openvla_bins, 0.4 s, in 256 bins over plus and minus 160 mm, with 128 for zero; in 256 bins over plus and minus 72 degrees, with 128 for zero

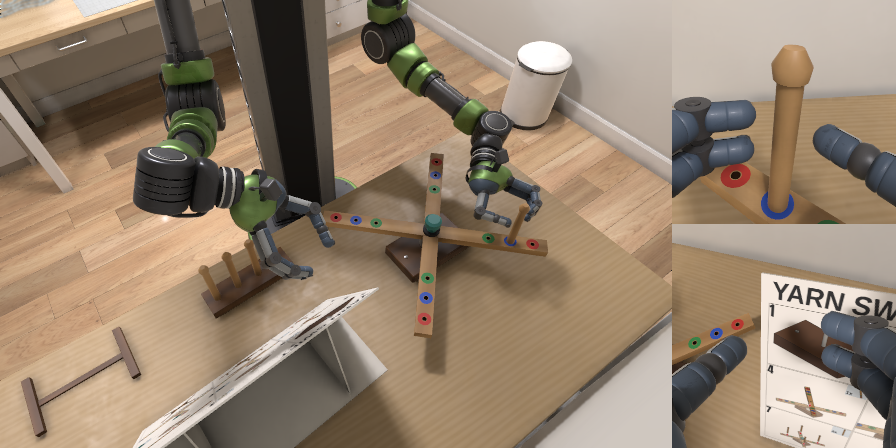R -34 46 686, 71 68 17, -54 68 -49, 47, tips 0 -33 146, 12 31 146, -12 32 147. L 365 -4 901, 38 79 -49, -93 34 -17, 32, tips 0 25 129, 12 -24 130, -12 -24 130. Base. Camera 874, -4 -60 -80

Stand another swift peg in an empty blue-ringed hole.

128 128 128 128 128 128 95 128 128 128 128 128 128 128 128 128 75 114 128 128 132 134 65 128 128 129 128 128 129 128 128 129 128 128 128
